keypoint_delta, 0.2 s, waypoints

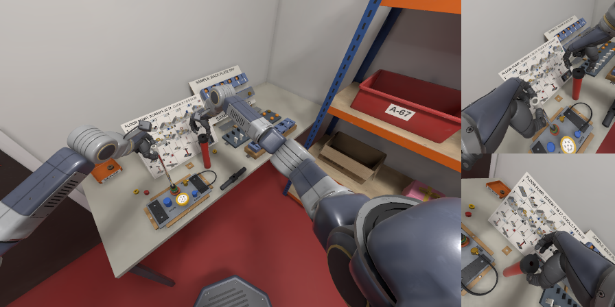R -127 497 578, 0 100 0, -81 0 58, 54, tips 15 12 125, 24 81 125, 6 81 125, -10 40 66, -21 39 60. L -263 449 411, 31 94 16, 35 4 -94, 5, tips 18 -32 106, 18 -60 108, 7 -45 63, -10 -42 56, -22 -41 51. Base. Camera 1499, 0 74 67, 100 0 0

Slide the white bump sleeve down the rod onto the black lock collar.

R500500500503500497496500503t500500500i500500500r500500500l500500500 L502505500497501506500501496t500493497i501509495m500500500r499500501l501500501 B500500500
